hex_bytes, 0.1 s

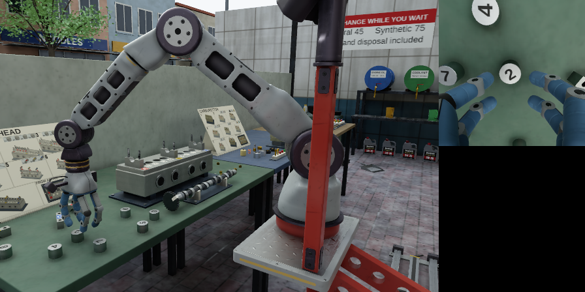R -374 394 843, 1 100 0, -84 1 54, 45, tips 18 -30 146, 18 30 146, -18 30 146, -18 -29 146. Base. Camera 441, 0 20 98, 100 -2 0

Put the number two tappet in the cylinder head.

7FD800847800800800BA380082E8008007D88008007D280080082D800800800800
